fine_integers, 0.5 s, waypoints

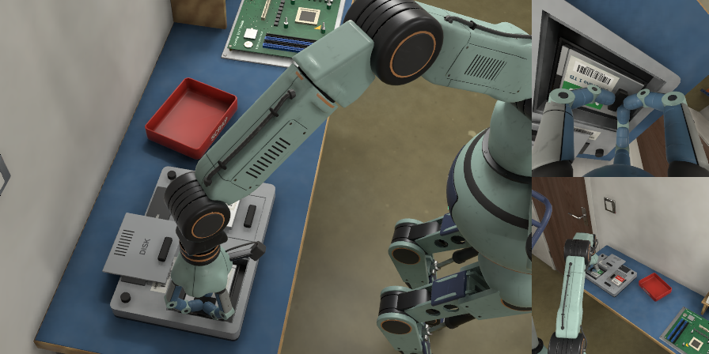R 422 435 17, 0 10 -99, -6 99 10, 11, tips 0 -17 130, 8 9 129, -7 9 129. Base. Camera 182 904 1052, 17 -58 -80, -96 -27 0
42183,43526,1720,-946,31360,1576,1139,0,-1705,13037,799,918,12883,-745,924,12887,0,0,0

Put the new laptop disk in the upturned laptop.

42081,43515,2135,-942,31411,1604,0,0,-737,12586,299,118,12383,-245,124,12387,1,-1,0
